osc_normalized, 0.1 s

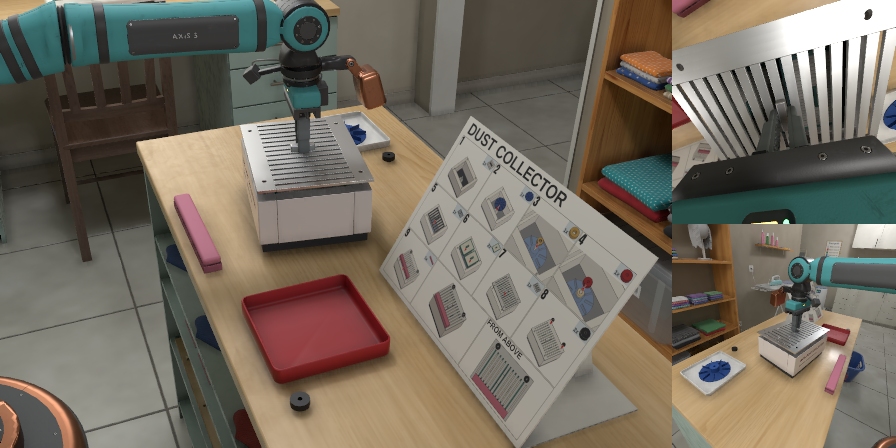R 707 -315 147, 0 0 -100, 54 84 0, 12. Camera -144 -1240 775, 60 59 -54, 70 -71 1

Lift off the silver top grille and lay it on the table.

[0.106, -0.081, 0.040, 0.000, 0.000, 0.000, 1.00]
